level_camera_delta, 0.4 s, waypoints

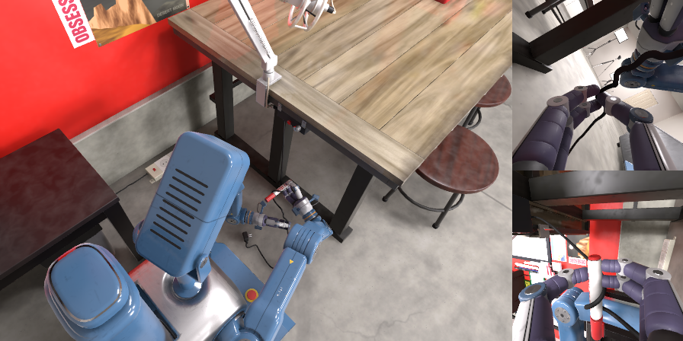R 156 1123 747, -59 -30 76, -13 95 27, 11, tips 0 -17 131, 12 11 130, -12 10 130. L 172 1295 644, 97 -7 -25, -18 -87 -45, 0, tips 0 8 145, 12 -5 147, -12 0 146. Camera 1491, 3 81 58, 100 -3 0

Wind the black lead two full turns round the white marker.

R505504506503505499489t500524483i500482489m500483490 L507496487495496496501t500462471i500532479m500528480
